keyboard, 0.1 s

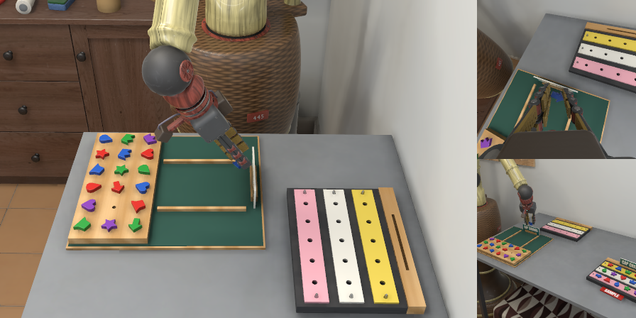R 6 756 925, 43 86 28, 40 10 -91, 27. Base. Camera 871, 0 64 77, 100 -1 0

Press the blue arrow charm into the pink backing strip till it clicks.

> d17 s4 k2 q2 j3 x14
